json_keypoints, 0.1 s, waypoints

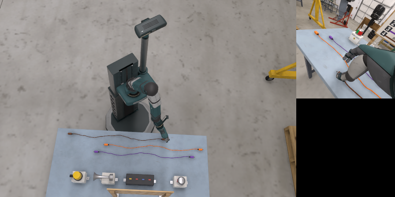R 505 45 929, 11 26 -96, 95 -30 3, 50, tips 15 15 124, 24 79 125, 7 79 125. Base. Camera 878 -536 3116, -31 27 -91, 56 83 5
{"arm": {"points": [491.6, 14.0, 1043.8, 471.3, 55.1, 927.5, 537.7, 34.3, 929.5], "thumb": [15.3, 14.6, 124.1], "index": [23.6, 78.9, 125.5], "middle": [6.6, 79.5, 124.9]}, "base": [0.0, 0.0, 0.000]}

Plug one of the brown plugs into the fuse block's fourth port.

{"arm": {"points": [491.2, 2.9, 1030.0, 472.2, 44.0, 913.6, 538.3, 21.7, 915.8], "thumb": [15.4, 14.6, 124.1], "index": [23.6, 79.1, 125.5], "middle": [6.6, 79.6, 124.9]}, "base": [-0.1, 0.0, 0.000]}
